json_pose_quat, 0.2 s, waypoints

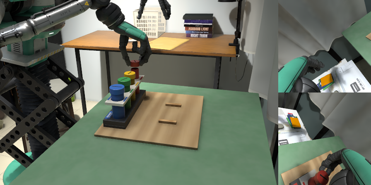R 503 -159 139, -1 0 -100, 85 52 -1, 23, tips 16 28 124, 25 67 125, 5 66 124, -10 42 56, -22 42 51. L 494 153 240, 0 0 -100, -100 0 0, 96, tips 15 12 123, 21 -106 124, 4 -106 125, -13 -107 122, -28 -104 102. Camera 736 -928 378, -25 88 -40, 96 26 -3
{"right": {"position": [0.503, -0.159, 0.139], "rotation": [0.003, -0.488, -0.873, 0.004], "gripper": 0.023, "thumb": [0.016, 0.028, 0.124], "index": [0.025, 0.067, 0.125], "middle": [0.005, 0.066, 0.124], "ring": [-0.010, 0.042, 0.056], "little": [-0.022, 0.042, 0.051]}, "left": {"position": [0.494, 0.153, 0.240], "rotation": [0.000, 0.707, -0.707, 0.000], "gripper": 0.096, "thumb": [0.015, 0.012, 0.123], "index": [0.021, -0.106, 0.124], "middle": [0.004, -0.106, 0.125], "ring": [-0.013, -0.107, 0.122], "little": [-0.028, -0.104, 0.102]}}

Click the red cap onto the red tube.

{"right": {"position": [0.503, -0.159, 0.138], "rotation": [0.009, -0.492, -0.870, -0.004], "gripper": 0.008, "thumb": [0.018, 0.057, 0.113], "index": [0.022, 0.050, 0.120], "middle": [0.005, 0.052, 0.118], "ring": [-0.010, 0.043, 0.055], "little": [-0.021, 0.041, 0.051]}, "left": {"position": [0.494, 0.154, 0.240]}}
